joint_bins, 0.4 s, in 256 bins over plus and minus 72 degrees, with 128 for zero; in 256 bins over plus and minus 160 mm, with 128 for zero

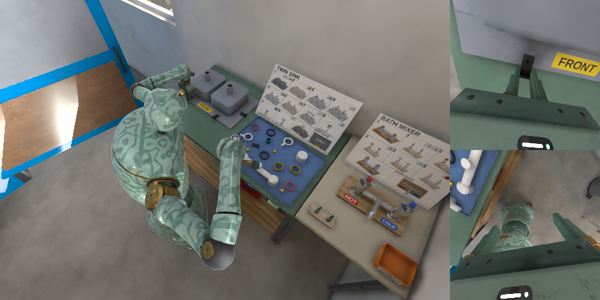R joints 136 50 -87 126 -99 123 -143, 365 -189 292, 0 0 -100, 0 -100 0, 110. L joints 124 136 -105 117 117 -118 63, 180 592 53, 0 0 -100, 65 -76 0, 21. Torso joints 220. Base. Camera 314 -567 1067, 5 56 -83, 99 -12 -3

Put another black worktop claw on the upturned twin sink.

128 128 128 128 128 128 128 255 129 128 127 128 126 129 127 30 128 128 128 128
